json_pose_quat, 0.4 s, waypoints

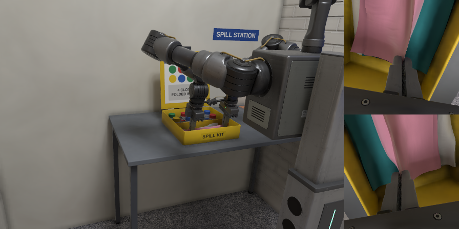R 448 55 862, 19 1 -98, 98 4 19, 3. L 432 247 863, 19 1 -98, -98 -4 -19, 3. Base. Camera -639 727 1340, 89 -31 -33, -31 -95 4
{"right": {"position": [0.448, 0.055, 0.862], "rotation": [0.066, 0.690, 0.717, 0.070], "gripper": 0.003}, "left": {"position": [0.432, 0.247, 0.863], "rotation": [0.070, -0.718, 0.689, -0.068], "gripper": 0.003}, "base": [0.000, 0.000, 0.000]}

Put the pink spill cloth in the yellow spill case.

{"right": {"position": [0.441, 0.055, 0.856], "gripper": 0.004}, "left": {"position": [0.425, 0.247, 0.857], "rotation": [0.072, -0.718, 0.689, -0.069], "gripper": 0.004}}
